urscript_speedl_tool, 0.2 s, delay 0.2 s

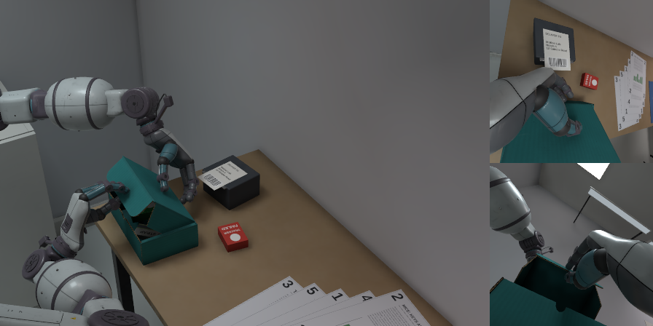R -305 1088 1364, 82 -1 57, -2 -100 1, 8, tips 22 44 153, 30 70 155, 6 74 156. L -171 1126 1427, 4 43 -90, -61 -70 -36, 64, tips 21 -16 153, 30 -100 154, 5 -100 154. Base. Camera 1235, 0 59 81, 100 0 0

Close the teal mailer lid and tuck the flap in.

speedl(in_tool([-0.005, -0.061, -0.006, 0.47, -0.01, 0.05]), a=5) # right
rq_move(194) # right
set_thumb([-0.002, -0.057, 0.001]) # right
set_index([0.000, 0.052, 0.001]) # right
set_middle([0.000, 0.054, -0.003]) # right
speedl(in_tool([-0.008, 0.001, 0.006, 0.16, 0.03, 0.24]), a=5) # left
rq_move(125) # left
set_thumb([0.000, 0.000, 0.000]) # left
set_index([0.000, 0.000, 0.000]) # left
set_middle([0.000, 0.000, 0.000]) # left
set_base([0.000, 0.000, 0.00])
